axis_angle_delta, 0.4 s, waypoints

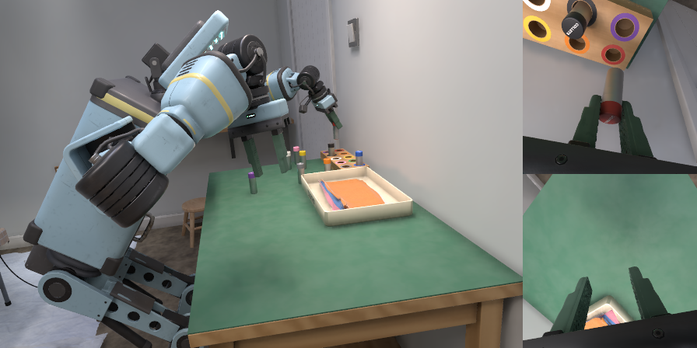R 398 -407 986, 14 -7 -99, -87 47 -16, 45. L 731 283 931, 47 6 -88, -11 99 0, 22. Base. Camera 331 -1109 1178, 7 96 -27, 99 -10 -11

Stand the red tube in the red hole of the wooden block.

right position: 0.0 0.0 0.0
left position: 0.6 0.1 -3.0; rotation: -0.04 -0.65 0.76 0.6; gripper: 1.8
base: 0.0 0.0 0.0
